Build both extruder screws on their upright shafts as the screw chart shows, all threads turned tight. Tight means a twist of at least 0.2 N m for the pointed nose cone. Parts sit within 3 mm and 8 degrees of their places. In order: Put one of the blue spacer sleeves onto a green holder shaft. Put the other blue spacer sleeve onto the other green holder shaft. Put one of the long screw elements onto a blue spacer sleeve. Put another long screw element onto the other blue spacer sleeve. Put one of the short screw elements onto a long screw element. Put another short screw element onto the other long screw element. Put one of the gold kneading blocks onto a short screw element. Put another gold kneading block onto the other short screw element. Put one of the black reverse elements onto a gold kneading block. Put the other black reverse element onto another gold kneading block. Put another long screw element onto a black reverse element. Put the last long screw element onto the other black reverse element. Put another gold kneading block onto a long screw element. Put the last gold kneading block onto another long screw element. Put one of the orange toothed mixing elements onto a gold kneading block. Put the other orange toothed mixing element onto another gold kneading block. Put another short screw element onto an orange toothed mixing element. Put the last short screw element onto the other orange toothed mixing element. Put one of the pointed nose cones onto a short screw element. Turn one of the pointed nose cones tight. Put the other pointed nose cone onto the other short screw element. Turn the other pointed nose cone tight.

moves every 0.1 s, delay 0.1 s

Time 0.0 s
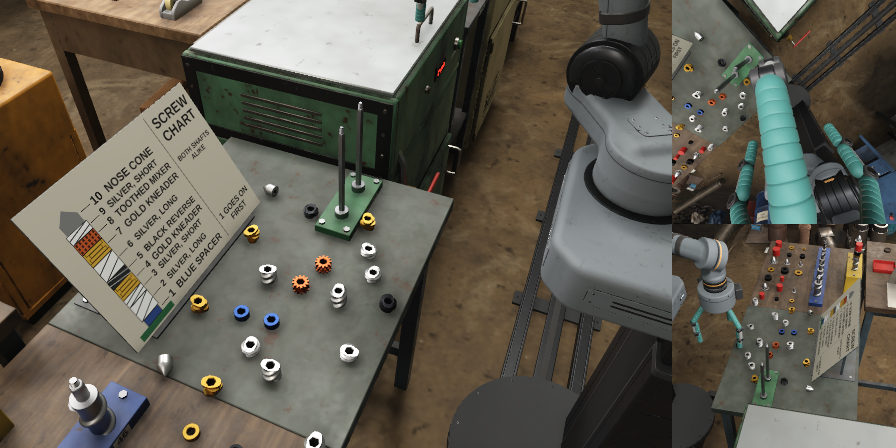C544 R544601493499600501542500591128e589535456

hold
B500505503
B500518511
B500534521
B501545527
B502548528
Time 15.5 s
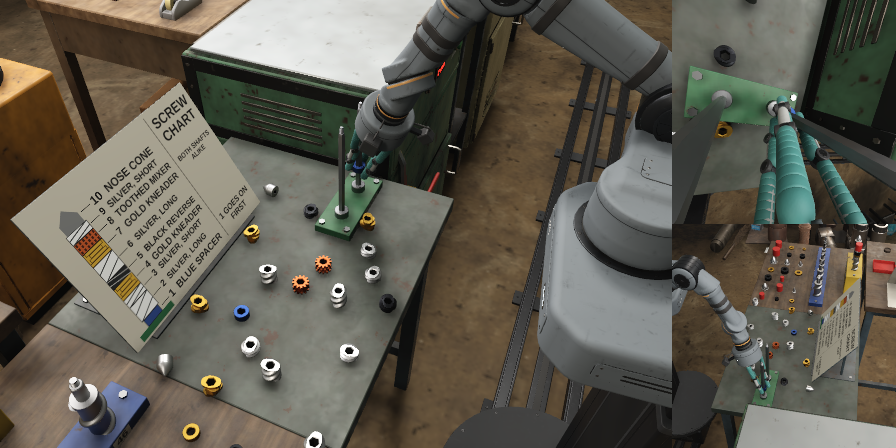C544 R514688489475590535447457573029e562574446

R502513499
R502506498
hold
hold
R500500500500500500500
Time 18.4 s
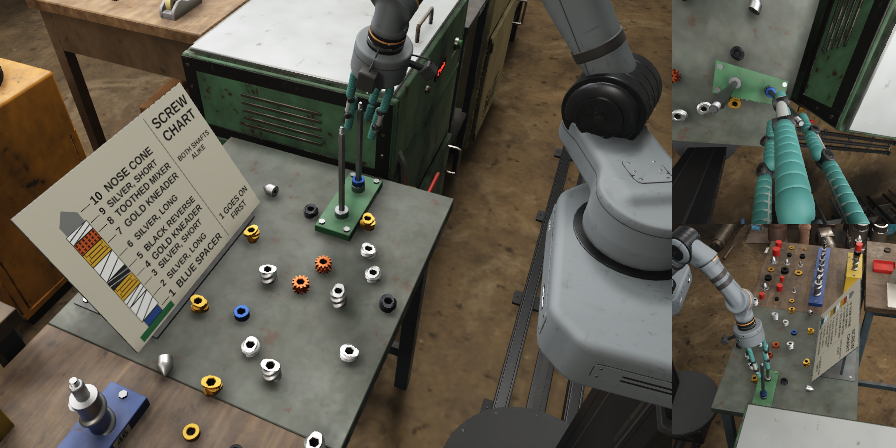C544 R515654488488598519443478579043e561546446

R494454497485503491500
R489461491486507492500
R486474483488512495500
R483488476492516498500
R482497473495518500500
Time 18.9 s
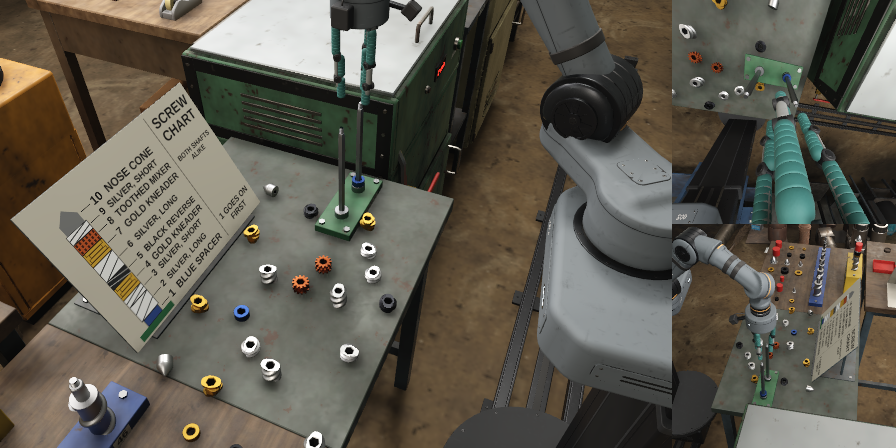C544 R511637483499600497452502588043e555548448

R481500472496518500500
R480502473496518501500
R480505474496518501500
R481508473497518500500
R481510473498518500500
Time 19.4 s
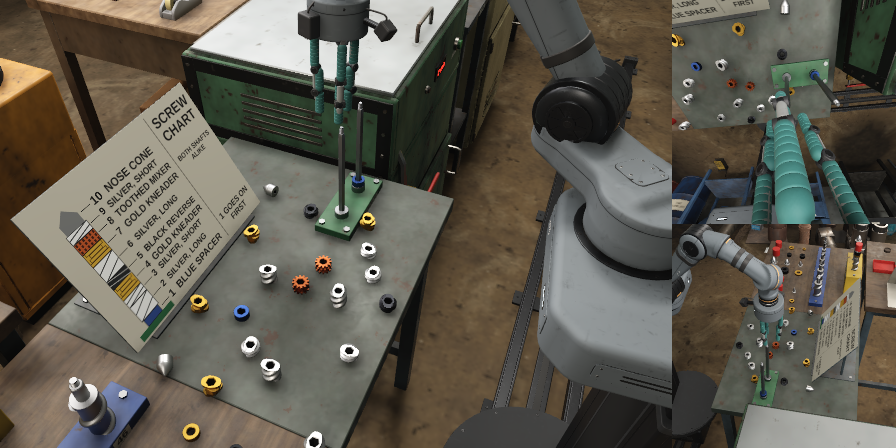C544 R499639467496599491488509599043e548547442

R480513472499518500500
R480515473499518499500
R481516473500519499500
R481518474500519499500
R481519473500518499500
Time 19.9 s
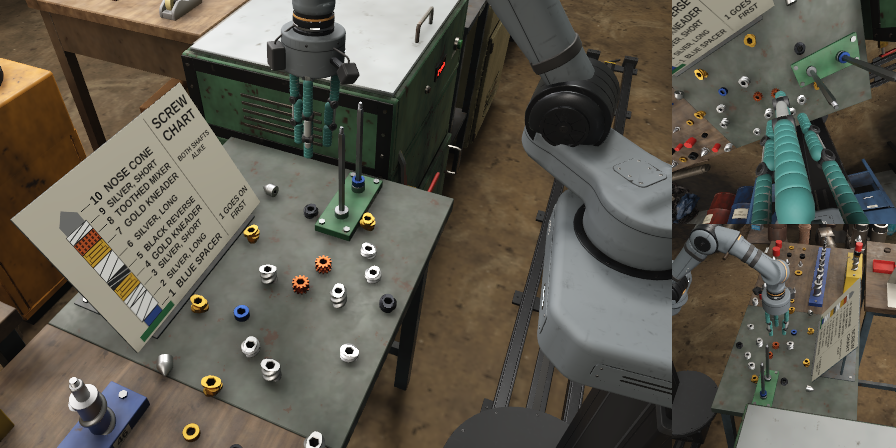C544 R489647452494599491523510597043e540548435

R481520474501518499500
R481521474501518499500e483509488
R481522473501519499500
R482522474501519499500
R481522473501518499500
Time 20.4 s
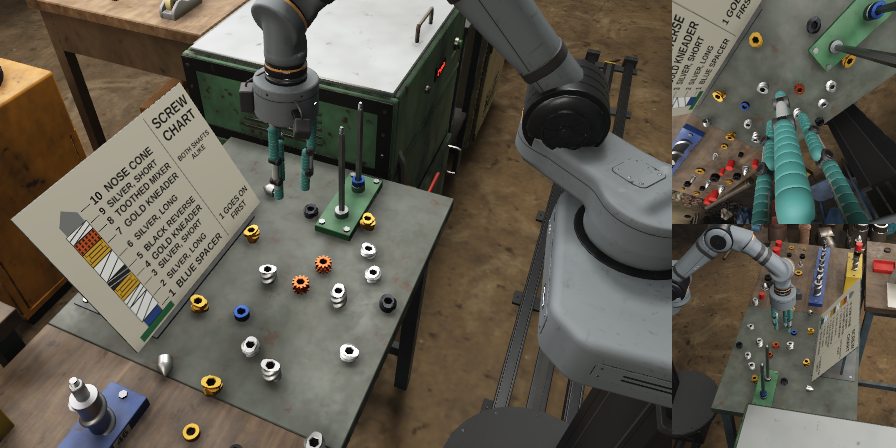C544 R479658439495600494552508585043e532552430

R480523473501518498500
R481523474501519498500
R481522474501519499500
R481522474501518499500
R482522474501518499500
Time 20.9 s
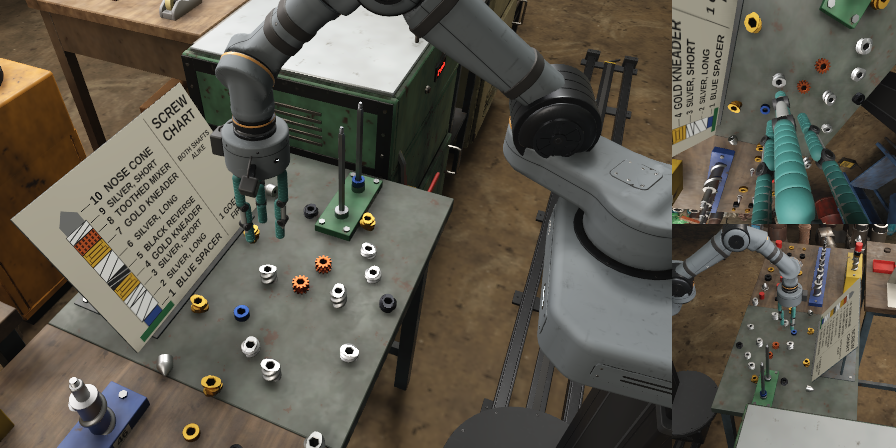C544 R468671423497600497580504560043e515561418

R481523474501518499500
R481524473501518499500
R482526474501518499500
R485532479501515499500
R490539486501510500500
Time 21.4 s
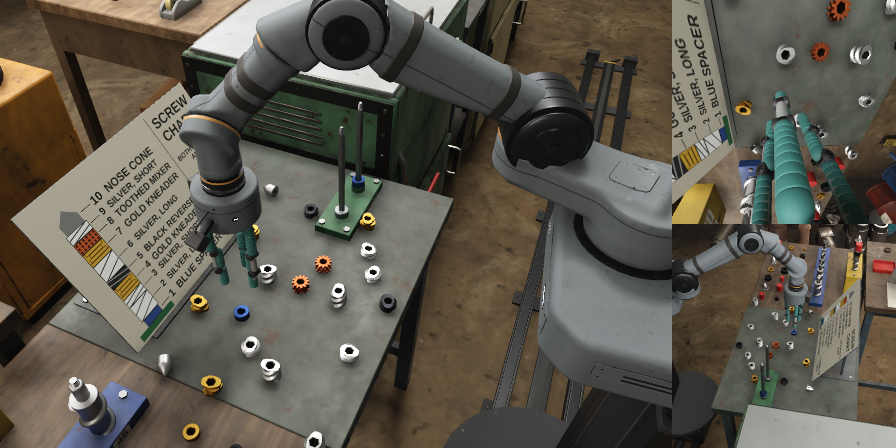C544 R459684410500600499594500533043e505571409

R495537493501505500500
R498527499
R500515501
hold
R500501500
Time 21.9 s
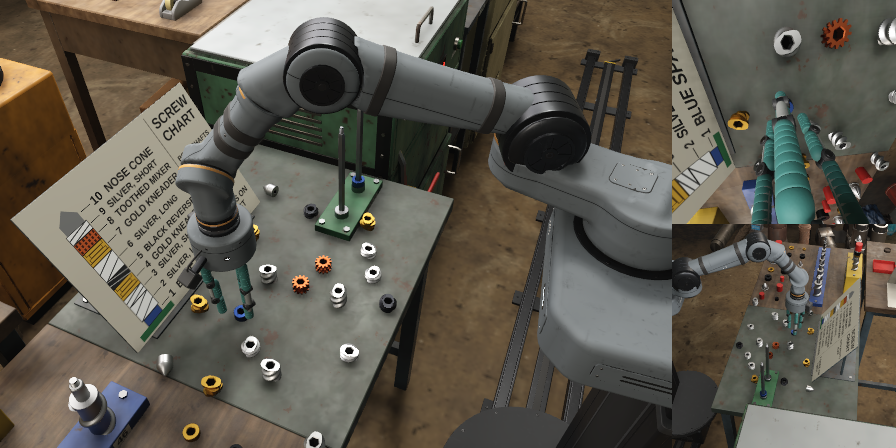C544 R457698408501600500596499527043e498583406

hold
hold
R500504500
R500509501
R500513501
R500513501
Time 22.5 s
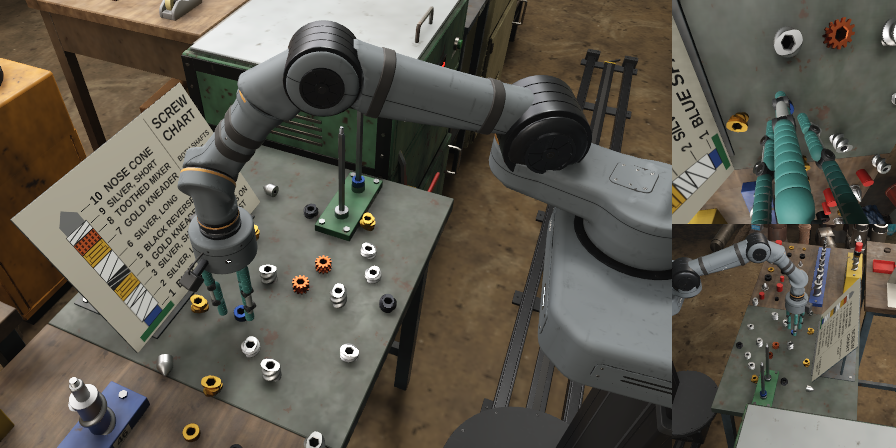C544 R457701408501600500596499527043e497586406

R500508501
R499503501500500501500
hold
hold
R500500500500500500482
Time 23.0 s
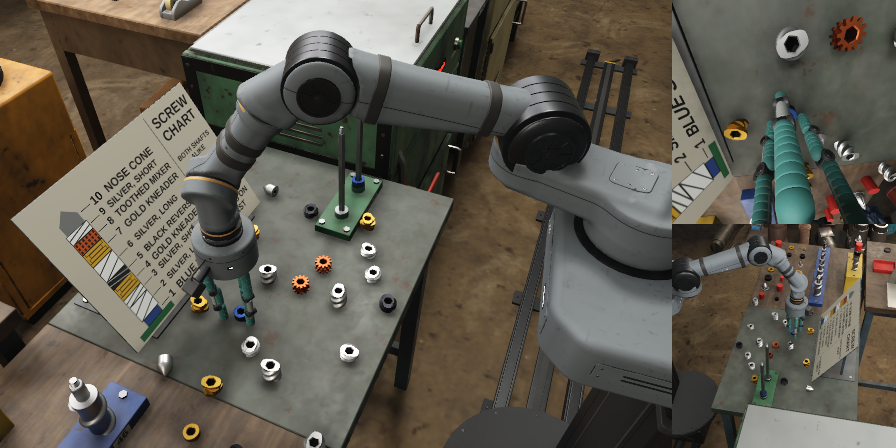C544 R457704408500600500596500527043e497587406

hold
hold
hold
hold
hold
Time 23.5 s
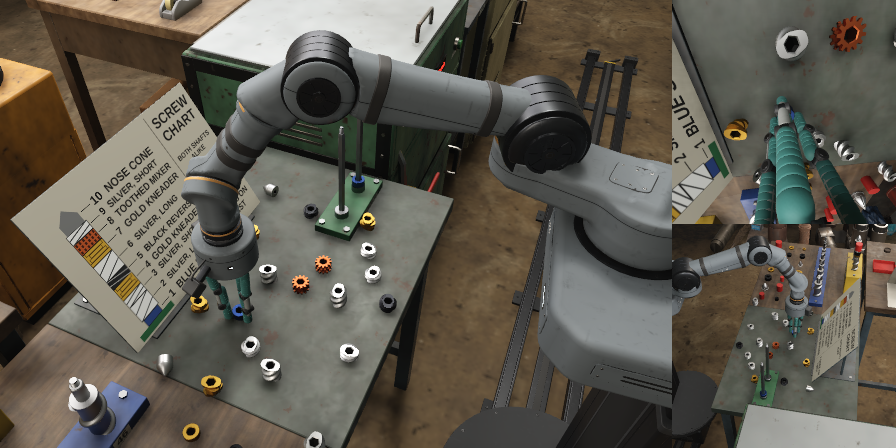C544 R457704408500600500596500527027e497587406

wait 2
R500490500
R500479500
R503467504
R508460510
R515459519500501500500
